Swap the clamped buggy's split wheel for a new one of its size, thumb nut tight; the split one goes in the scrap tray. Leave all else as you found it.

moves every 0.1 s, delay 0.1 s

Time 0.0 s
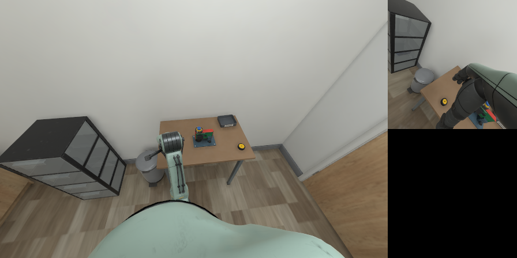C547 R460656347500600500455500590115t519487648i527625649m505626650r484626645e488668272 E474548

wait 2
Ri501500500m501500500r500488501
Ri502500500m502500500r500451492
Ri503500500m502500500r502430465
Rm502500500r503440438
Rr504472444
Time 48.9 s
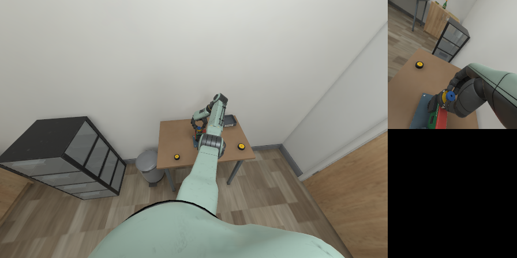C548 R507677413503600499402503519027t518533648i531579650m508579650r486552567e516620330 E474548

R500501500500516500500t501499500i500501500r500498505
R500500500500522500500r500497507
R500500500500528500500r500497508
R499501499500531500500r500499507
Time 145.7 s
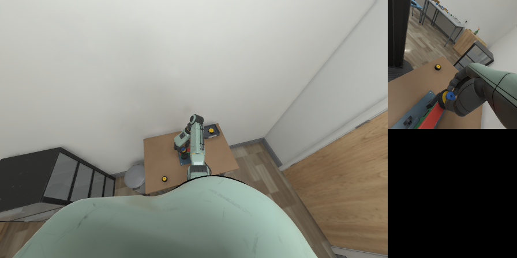C554 R478718362502600501412502453020t520537648i531576649m508576649r487549577e504657295 E526554

R500500500500507500500t501508498i499496499m499496499r500500497
R500500500500525500500t501509498r500500497
R500500499500539500500t501510497i499495498m500494498r500500497
R500500499500544500500t501511497r500501497
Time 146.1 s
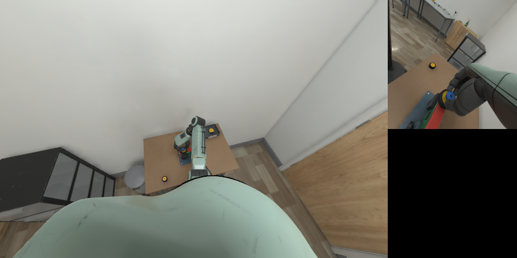C554 R478718362503600500403503477020t520537648i531575650m508575649r487549573e505660290 E526554

R500501499501545500500t501513497i499493498m500494498r500501497
R500501499501543500500t502514496m499493497r500501497
R500500499501540500500r500501497
R500501500500538500500
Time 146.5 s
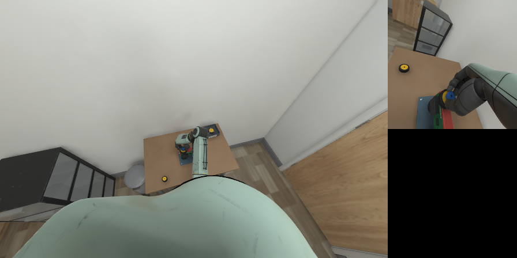C554 R478718362502600499409503541019t519537648i531575649m508575649r487550570e505667271 E526554

R500501500500536500500m500493498r500501498
R500501500501533499500
R500501499501531499500
R500501499501530500500
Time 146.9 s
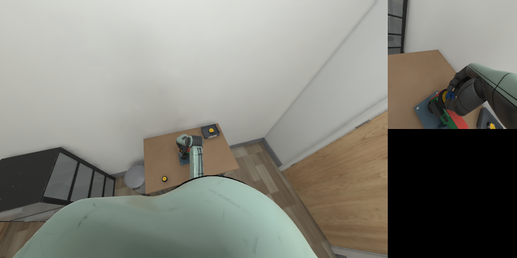C554 R478718362501600497443503582019t520538648i531575650m508575649r487551567e504670257 E526554

R500501500501528500500
R500501500500528499500
R500501500500528499500
R500501499500527499500
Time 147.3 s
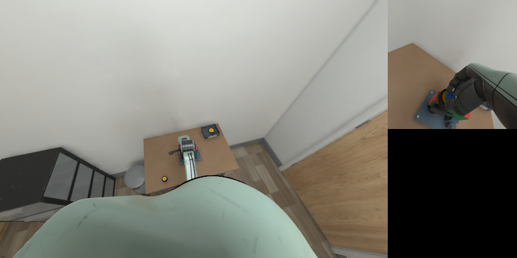C554 R478718362500600498483502599019t520538648i531575650m508575649r487551567e504670251 E526554

R500501499500527500500
R500501500500528500500
R501501500499529499500
R500501499499531499500
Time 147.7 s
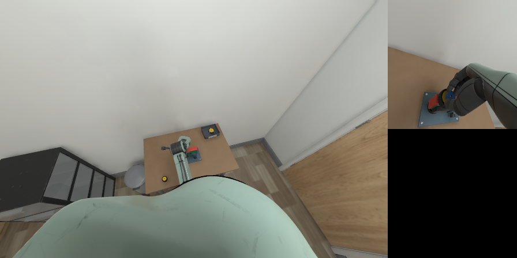C554 R478718361499600498525502597018t521538648i531576650m508575650r487551567e503670251 E526554

R500501500500532500500t499513497i499492498
R500501500500534500500
R500501499499536500500
R500501499499538500500t500512496m500495498
